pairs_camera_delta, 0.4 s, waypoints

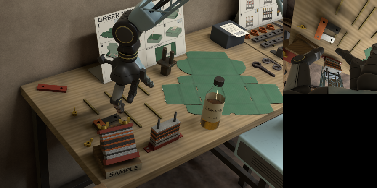R -53 27 1469, -6 79 61, 48 -51 71, 36, tips 0 -31 176, 30 124 157, 0 29 178, -30 122 159. Base. Camera 1030, 8 -80 -60

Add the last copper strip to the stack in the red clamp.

position x=-76 y=+53 z=+28 rotation rx=-1.4 ry=+19.6 rz=+14.7 grip=-1 thumb thumb_x=+0 thumb_y=+0 thumb_z=+0 index index_x=+0 index_y=+0 index_z=+0 middle middle_x=+0 middle_y=+0 middle_z=+0 ring ring_x=+0 ring_y=+4 ring_z=-3
